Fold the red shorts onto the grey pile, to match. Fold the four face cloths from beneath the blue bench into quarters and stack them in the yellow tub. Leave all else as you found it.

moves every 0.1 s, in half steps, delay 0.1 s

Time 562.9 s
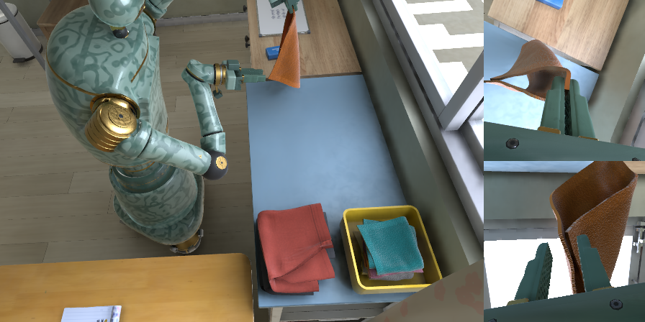C557 R510685459596522518478519596028e469709387 L532639475523587543591466521003e472610501

R520498493e513486486
R518500493e511490486
R514498493e507492486
R508498488e505494486
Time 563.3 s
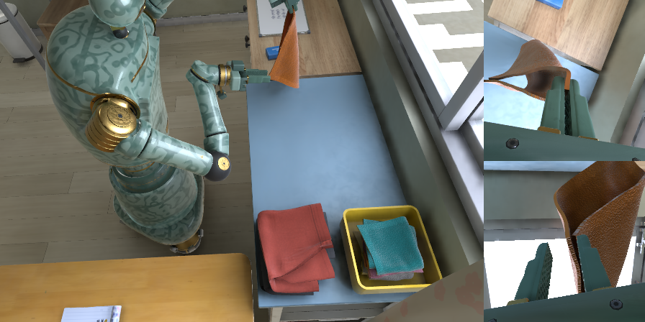C557 R514685457596522518478519596028e472706385 L532639475523587543591466521003e472610501

R507496484
R507498486
R510498492
R514500497
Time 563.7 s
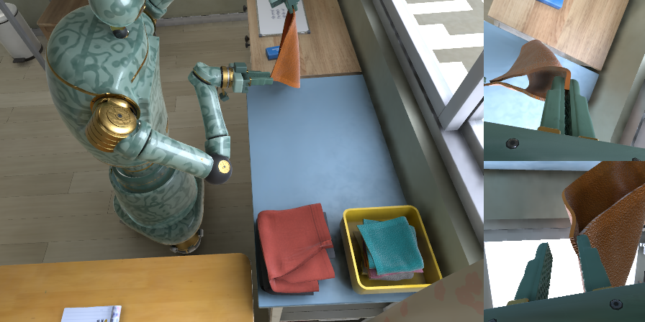C557 R516685455596522518478519596028e473705382 L532639475523587543591466521003e472610501

R516502499
R514502499
R508500498
hold
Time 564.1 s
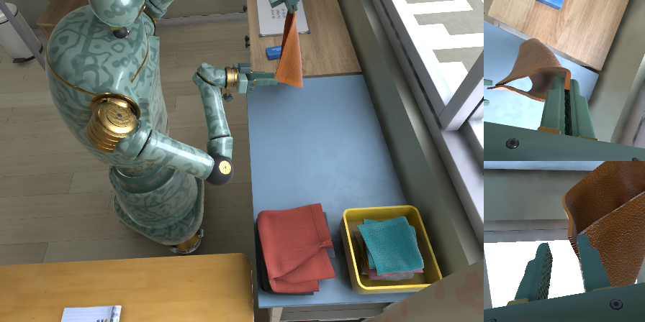C557 R519685454596522518478519596028e474704380 L532639475523587543591466521003e472610501

R500500500
hold
hold
hold
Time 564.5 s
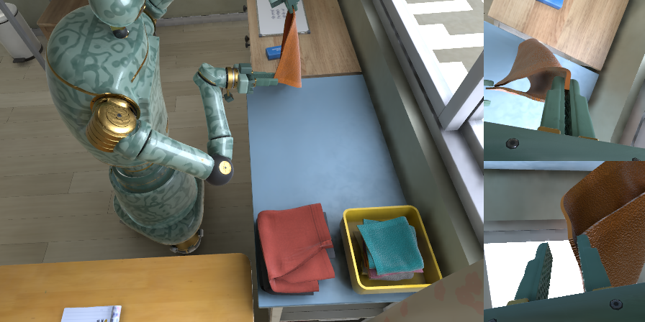C557 R520685454596522518478519596028e474704380 L532639475523587543591466521003e472610501

hold
hold
hold
hold
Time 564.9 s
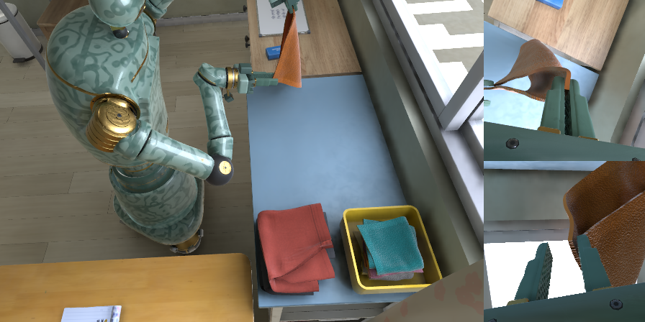C557 R520685454596522518478519596028e474704380 L532639475523587543591466521003e472610501

hold
hold
hold
hold
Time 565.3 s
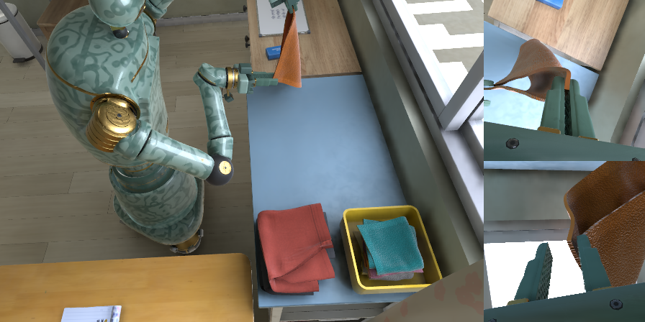C557 R520685454596522518478520596028e474704379 L532639475523587543591466521003e472610501

hold
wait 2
R504500502500502500492
R508502504
R506500504500500500492
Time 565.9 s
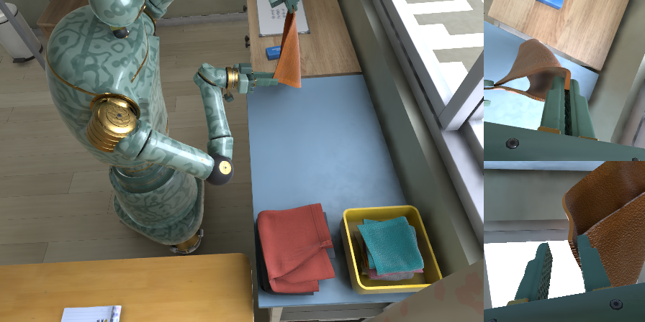C557 R520685454596522517478520596020e474704380 L532639475523587543591466521003e472610501

hold
R500498498500500500495
hold
R500500500500500500497
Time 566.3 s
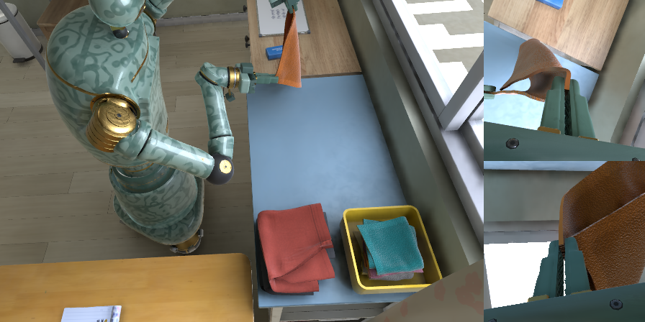C557 R521686455596522517478519596004e474703380 L532639475523587543591466521003e472610501

hold
R498498500
hold
hold
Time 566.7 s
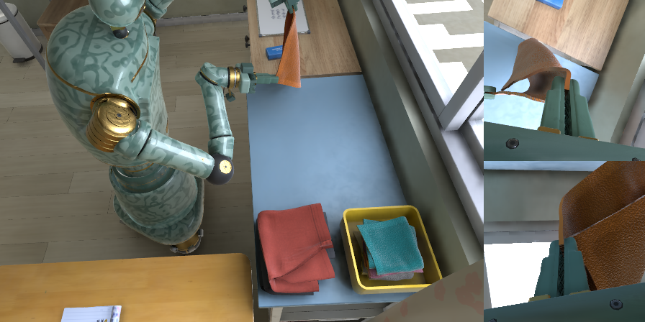C557 R521686455596522517478519596003e474703380 L532639475523587543591466521003e472610501

hold
hold
hold
hold
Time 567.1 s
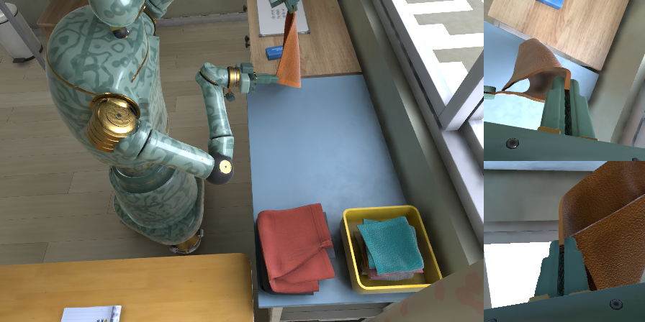C557 R521686455596522517478519596003e474703380 L532639475523587543591466521003e472610501

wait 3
R497494486492492504500 L486506493492504500500
R493488470484484509500e512478454 L477512487486510497500e494492544
R492484462480480511500e514470445 L471514483480512497500e496496554
R492486462480482511500e510472448 L469512481480512497500
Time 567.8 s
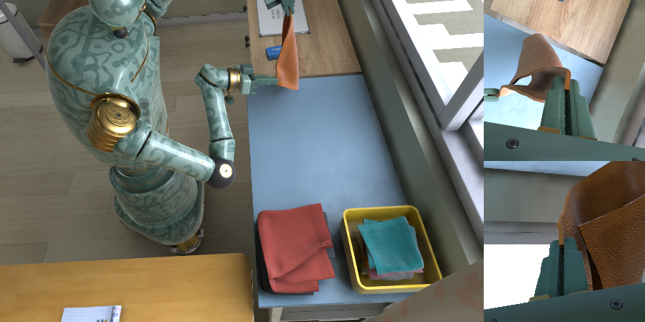C557 R520684451594527522471526592003e475701376 L530641473526589537592465519003e471609506

R494486462480482511500 L471514483480512497500
R494486462479482513500 L471512483480512497500
R492484462479480513500 L471512483480512497500
R492484462480480511500 L471512485480512497500
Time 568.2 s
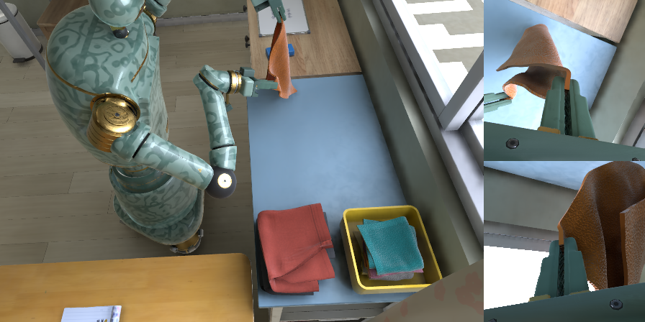C557 R519681443587538530456536583003e477696365 L524643469531593521592465516003e471611516

R490482462480480511500 L473514487482512497500
R485480463480482511500 L477516487484510499500
R481478463480482511500 L477516487486508499500
R481478463478482511500 L476516489488508498500
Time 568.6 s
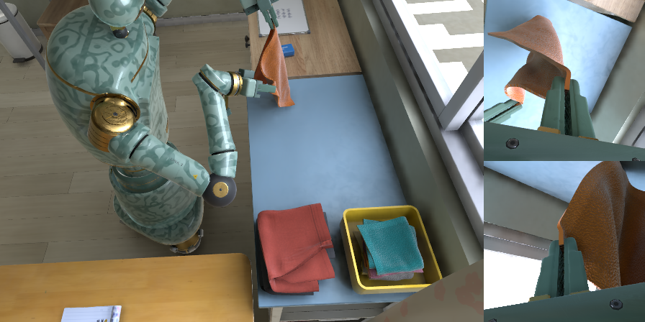C557 R516678435580549535443543570003e478688355 L519647466534594507593465513003e471615525

R481478463477480513500 L476516489488510498500
R481478465479480513500 L476516489486510497500
R483480463479480513500 L476516489486510499500
R481480463479480513500 L476516489486508499500
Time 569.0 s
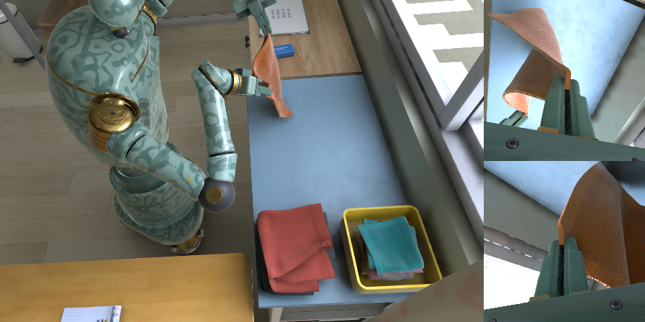C557 R512674428570561537430548554003e478678347 L514650464537593496593464511003e472619531

R481478463480480511500 L476514489486508497500
R479478463480480511500 L476514489486508497500
R479478465477480513500 L474516491488510500500
R479478469477480513500 L472518493488510500500
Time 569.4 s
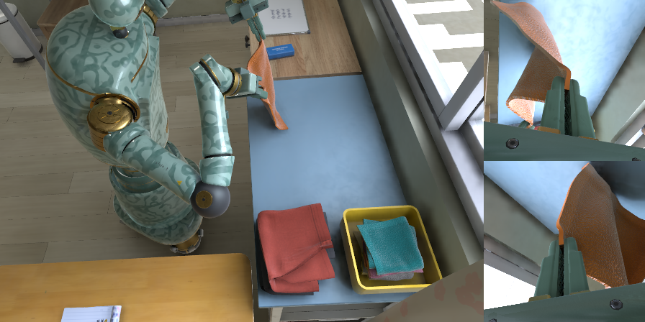C557 R508670420560572536420549535003e476669339 L509654462538591485593463509003e472624536

R479476473479480513500 L470518495488508500500
R479476473479480513500 L470516495488508500500
R477478471477480515500 L470518493488508500500
R477478469477480515500 L470518493488508500500
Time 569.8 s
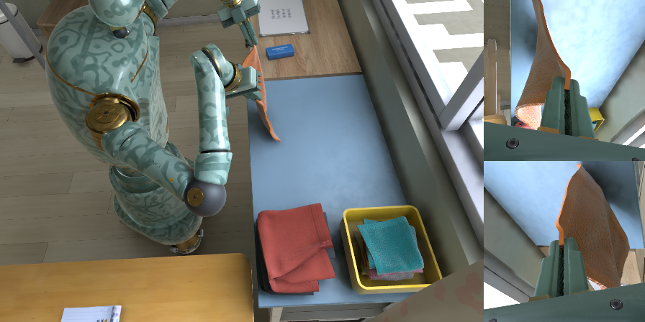C557 R504665414548582532412545516003e475659336 L504658460537589475593463506003e472630541

R479476469477478513500 L470518493488508500500
R479478471480480511500 L472516493488508500500
R487486481488488508500 L482510497
R494494494494496504500 L492504500
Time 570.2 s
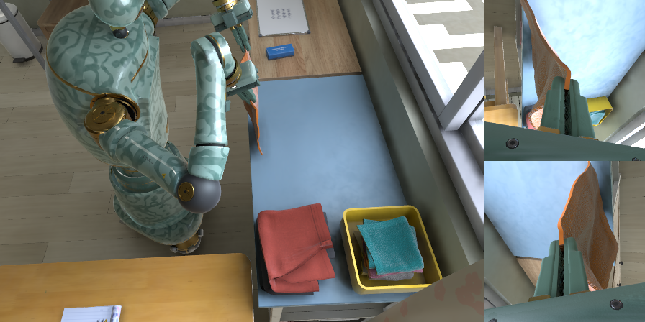C557 R500661408536590524408538497003e473650334 L498662459536586465593463505003e471635545

hold
hold
hold
hold
